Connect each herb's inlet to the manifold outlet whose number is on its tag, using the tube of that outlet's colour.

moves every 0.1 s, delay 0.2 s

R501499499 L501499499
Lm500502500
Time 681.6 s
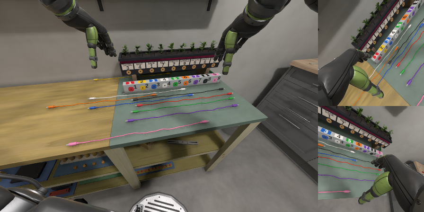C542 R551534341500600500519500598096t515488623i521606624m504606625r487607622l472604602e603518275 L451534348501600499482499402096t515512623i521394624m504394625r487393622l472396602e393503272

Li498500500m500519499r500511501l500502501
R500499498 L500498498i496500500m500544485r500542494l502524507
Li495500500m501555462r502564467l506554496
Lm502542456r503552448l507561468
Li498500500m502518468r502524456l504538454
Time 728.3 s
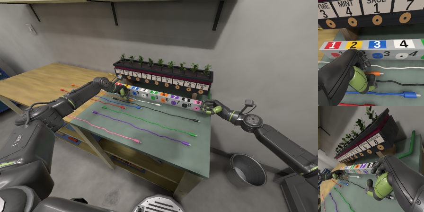C542 R555598357403521515516500599008t517530606i518564607m506544574r490540566l478539560e620588253 L444620401546589495504492400011t517472607i517434608m506456574r490460566l478461559e400571307

hold
L500500499
L502505501500501500500
L504512502500502500500
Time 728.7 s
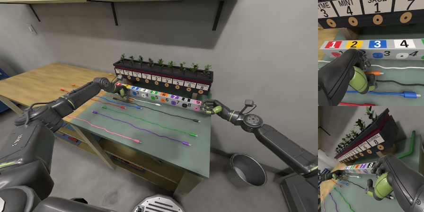C542 R555598357403521515516500599008t517530606i518564607m506544574r490540566l478539560e620588253 L444620401546589495505492401011t517472607i517434608m506456574r490460566l478461559e400571307

L504515501e508505504
L503516501e507504503
L502513501
L502510500i500498500
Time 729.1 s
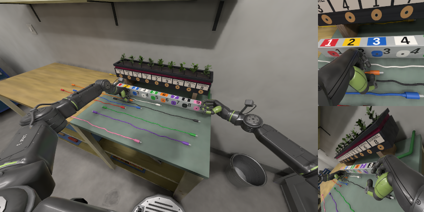C542 R555598357403521515516500599008t517530606i518564607m506544574r490540566l478539560e620588253 L445626402546589494504492400010t517472607i518436608m506457574r490460566l478461559e402573308

L502506500
hold
Li499496501
hold
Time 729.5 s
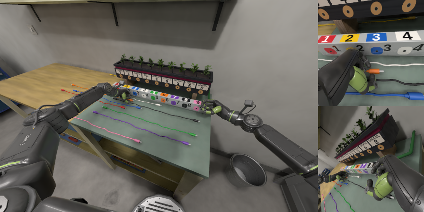C542 R555598358403521515516500599008t517530606i518564607m506544574r490540566l478539560e620588254 L445628403546589496504494400010t517472607i518437607m506457574r490460566l478461559e402574309

Li499495501
Lt500495500i500503501
L502503500
L502502500i500504501
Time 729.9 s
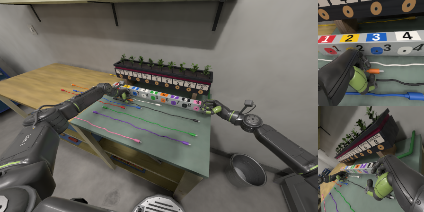C542 R555598358403521515516500599008t517530606i518564607m506544574r490540566l478539560e620588254 L445628403546589497505494400010t517472606i518437607m506457574r490460566l478461559e402574309

Lt500497500i501505500
Li501505500
L503501497t500500499i500502499
L503500497t501495497i501506497m500500498r500500498l501499499
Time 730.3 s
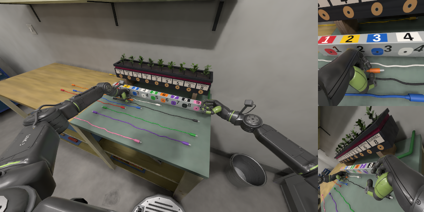C542 R555598358403521515516500599008t517530606i518564607m506544574r490540566l478539560e620588254 L445628403546589496505493400004t517467607i518441608m506457574r490460566l478461559e403574308

L503500497t501491495i502509495m500500497r500500497l501499497
Lt501490495i502510495
Lm500500497r500500497l501500497
Lm501500497r500500497
